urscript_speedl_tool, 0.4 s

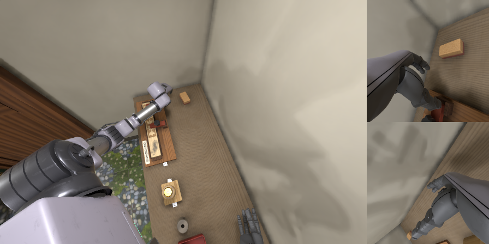R 260 650 -68, -5 8 100, 47 88 -5, 96, tips 15 -12 123, 26 105 124, 5 106 125, -16 106 122, -40 102 103. L -118 760 577, -20 97 10, -47 0 -88, 77, tips 15 -1 125, 25 -93 125, 5 -93 125, -11 -40 65, -27 -38 59. Base. Head 50 63. Camera 1651, 0 89 45, 100 0 0

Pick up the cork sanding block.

speedl(in_tool([0.000, 0.000, 0.000, 0.00, 0.00, 0.00]), a=5) # right
rq_move(0) # right
set_thumb([0.000, 0.000, 0.000]) # right
set_index([0.000, 0.000, 0.000]) # right
set_middle([0.000, 0.000, 0.000]) # right
set_ring([0.000, 0.000, 0.000]) # right
set_little([0.000, 0.000, 0.000]) # right
speedl(in_tool([0.094, -0.098, -0.015, 0.18, -0.29, 0.60]), a=5) # left
rq_move(52) # left
set_thumb([0.000, 0.000, 0.000]) # left
set_index([0.000, 0.000, 0.000]) # left
set_middle([0.000, 0.000, 0.000]) # left
set_ring([0.000, 0.000, 0.000]) # left
set_little([0.000, 0.000, 0.000]) # left
set_base([0.000, 0.000, 0.000])
set_head([0.00, 0.00])
